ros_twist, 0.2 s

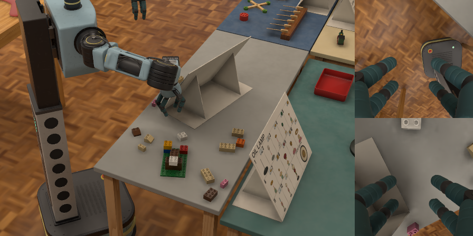R 373 -201 87, 1 0 -100, -99 -11 -1, 44, tips 19 -30 131, 19 30 131, -19 30 131, -19 -30 131. L 392 250 311, 0 0 -100, -18 -98 0, 44, tips 18 30 131, 19 -30 131, -19 -30 131, -19 30 131. Base. Camera -277 -1874 1429, 30 73 -61, 93 -37 1

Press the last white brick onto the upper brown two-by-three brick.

right_twist: {linear: {x: 0.016, y: -0.093, z: -0.042}, angular: {x: 0.00, y: 0.00, z: -0.04}}
right_gripper: {position: 0.044}
right_thumb: {thumb_x: 0.000, thumb_y: 0.000, thumb_z: 0.000}
right_index: {index_x: 0.000, index_y: 0.000, index_z: 0.000}
right_middle: {middle_x: 0.000, middle_y: 0.000, middle_z: 0.000}
right_ring: {ring_x: 0.000, ring_y: 0.000, ring_z: 0.000}
left_twist: {linear: {x: 0.000, y: 0.000, z: 0.000}, angular: {x: 0.00, y: 0.00, z: 0.00}}
left_gripper: {position: 0.044}
left_thumb: {thumb_x: 0.000, thumb_y: 0.000, thumb_z: 0.000}
left_index: {index_x: 0.000, index_y: 0.000, index_z: 0.000}
left_middle: {middle_x: 0.000, middle_y: 0.000, middle_z: 0.000}
left_ring: {ring_x: 0.000, ring_y: 0.000, ring_z: 0.000}
cmd_vel: {linear: {x: 0.000, y: 0.000}, angular: {z: 0.00}}
